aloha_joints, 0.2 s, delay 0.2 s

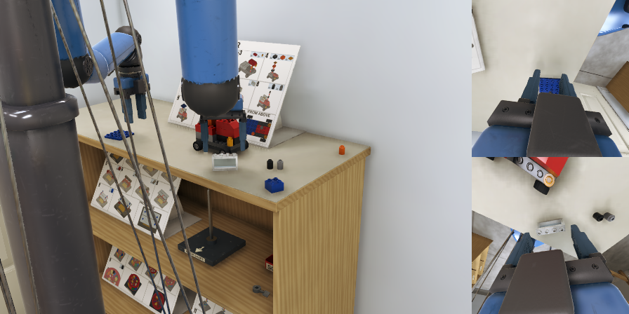R joints -40 0 98 0 -98 -2, 351 12 65, 0 0 -100, 67 -74 0, 80. L joints 30 -4 103 0 -99 -116, 365 381 71, 0 0 -100, -100 -7 0, 40. Torso joints 781. Base. Camera -445 -738 458, 69 62 -36, 66 -75 -3
[0.527, -0.073, 1.804, 0.001, -1.734, -2.030, 0.43, -0.699, -0.006, 1.714, 0.001, -1.708, -0.037, 0.85, 0.781, 0.000, 0.000, 0.000]

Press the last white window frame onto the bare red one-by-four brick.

[0.527, -0.073, 1.804, 0.001, -1.734, -2.030, 0.43, -0.699, -0.005, 1.647, 0.001, -1.643, -0.036, 0.85, 0.781, 0.000, 0.000, 0.000]
